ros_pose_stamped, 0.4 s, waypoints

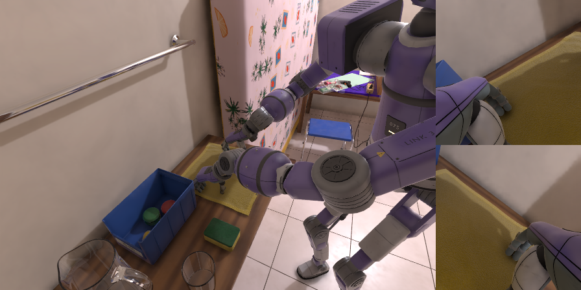R 368 -359 20, 1 -1 -100, 73 -68 1, 64, tips 15 7 125, 21 86 126, 4 86 126, -12 87 122. L 509 -208 20, -7 -8 -99, -73 68 -1, 62, tips 15 -8 124, 21 -85 126, 4 -85 125, -12 -86 122. Camera 610 345 622, -19 -79 -59, -96 28 -7
right_pose: {position: {x: 0.3682, y: -0.3592, z: 0.0196}, orientation: {x: 0.917, y: 0.399, z: 0.002, w: 0.004}}
right_gripper: {position: 0.0642}
right_thumb: {thumb_x: 0.0151, thumb_y: 0.0069, thumb_z: 0.1245}
right_index: {index_x: 0.0212, index_y: 0.0860, index_z: 0.1255}
right_middle: {middle_x: 0.0040, middle_y: 0.0862, middle_z: 0.1258}
right_ring: {ring_x: -0.0123, ring_y: 0.0872, ring_z: 0.1219}
left_pose: {position: {x: 0.5092, y: -0.2080, z: 0.0196}, orientation: {x: 0.399, y: -0.915, z: 0.024, w: 0.047}}
left_gripper: {position: 0.0618}
left_thumb: {thumb_x: 0.0147, thumb_y: -0.0084, thumb_z: 0.1244}
left_index: {index_x: 0.0210, index_y: -0.0851, index_z: 0.1255}
left_middle: {middle_x: 0.0041, middle_y: -0.0854, middle_z: 0.1253}
left_ring: {ring_x: -0.0124, ring_y: -0.0858, ring_z: 0.1216}

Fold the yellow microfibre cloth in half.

right_pose: {position: {x: 0.3685, y: -0.3591, z: 0.0123}, orientation: {x: 0.915, y: 0.403, z: 0.005, w: 0.008}}
right_gripper: {position: 0.0645}
right_thumb: {thumb_x: 0.0148, thumb_y: 0.0076, thumb_z: 0.1244}
right_index: {index_x: 0.0211, index_y: 0.0861, index_z: 0.1255}
right_middle: {middle_x: 0.0041, middle_y: 0.0864, middle_z: 0.1258}
right_ring: {ring_x: -0.0123, ring_y: 0.0874, ring_z: 0.1219}
left_pose: {position: {x: 0.5083, y: -0.2089, z: 0.0121}, orientation: {x: 0.399, y: -0.915, z: 0.024, w: 0.046}}
left_thumb: {thumb_x: 0.0148, thumb_y: -0.0082, thumb_z: 0.1244}
left_index: {index_x: 0.0209, index_y: -0.0853, index_z: 0.1255}
left_ring: {ring_x: -0.0124, ring_y: -0.0857, ring_z: 0.1216}
